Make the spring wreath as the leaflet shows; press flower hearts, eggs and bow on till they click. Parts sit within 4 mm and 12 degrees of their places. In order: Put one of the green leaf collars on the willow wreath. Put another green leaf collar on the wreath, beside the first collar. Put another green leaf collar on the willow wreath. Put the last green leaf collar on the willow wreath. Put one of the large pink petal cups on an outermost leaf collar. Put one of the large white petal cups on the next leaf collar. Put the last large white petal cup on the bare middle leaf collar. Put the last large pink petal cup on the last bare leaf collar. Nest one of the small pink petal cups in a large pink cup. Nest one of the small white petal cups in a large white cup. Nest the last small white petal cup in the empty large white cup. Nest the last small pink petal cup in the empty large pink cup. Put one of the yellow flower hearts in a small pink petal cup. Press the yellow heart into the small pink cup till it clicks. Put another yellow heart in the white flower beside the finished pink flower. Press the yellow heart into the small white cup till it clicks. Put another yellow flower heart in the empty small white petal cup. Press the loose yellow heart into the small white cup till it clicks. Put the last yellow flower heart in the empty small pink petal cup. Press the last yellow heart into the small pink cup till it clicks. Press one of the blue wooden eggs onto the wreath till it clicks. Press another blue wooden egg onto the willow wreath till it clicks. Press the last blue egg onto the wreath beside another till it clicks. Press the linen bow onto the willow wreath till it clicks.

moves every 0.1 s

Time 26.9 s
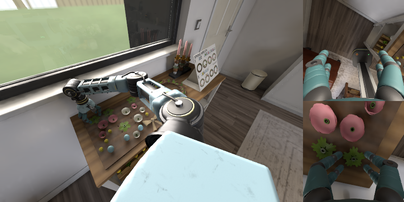C545 R412633344501600500448500415049t519467631i519533631m481532631r481468631e488569342 L370575230500600500539500592112t519566631i519434631m481434631r481566631e410532166 E433545

R501523499
R501513499
R501506499500500501500
hold
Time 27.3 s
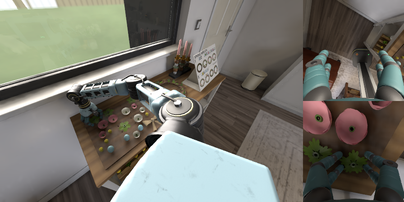C545 R412639344500600500448500415049t519467631i519533631m481532631r481468631e488572341 L370575230500600500539500592112t519566631i519434631m481434631r481566631e410532166 E433545

hold
R501499499
hold
hold
R501500499
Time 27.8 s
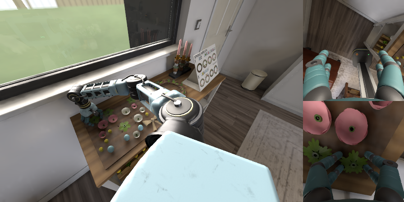C545 R412639344500600500448500415049t519467631i519533631m481532631r481468631e488572341 L370575230500600500539500592112t519566631i519434631m481434631r481566631e410532166 E433545

R501501499
hold
hold
hold
R501499500
